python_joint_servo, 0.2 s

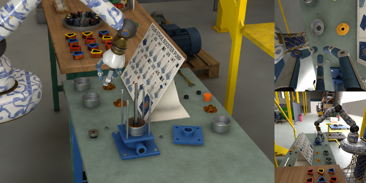R joints 9 37 -5 96 16 68 21, 474 -35 154, -27 27 -92, 68 -63 -39, 19, tips 0 -18 147, 15 9 146, -15 9 147. Torso joints 570. Base. Camera 133 -1607 958, 25 85 -47, 96 -28 2
arm.servo_j([0.152, 0.643, -0.082, 1.675, 0.276, 1.182, 0.370])
arm.gripper.move(0.019)
arm.move_thumb(0.000, -0.018, 0.147)
arm.move_index(0.015, 0.009, 0.146)
arm.move_middle(-0.015, 0.009, 0.147)
torso.move(0.570)
base.move(0.000, 0.000, 0.000)

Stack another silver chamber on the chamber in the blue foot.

arm.servo_j([0.122, 0.705, -0.051, 1.705, 0.330, 1.138, 0.412])
arm.gripper.move(0.020)
arm.move_index(0.016, 0.009, 0.147)
arm.move_middle(-0.016, 0.009, 0.147)
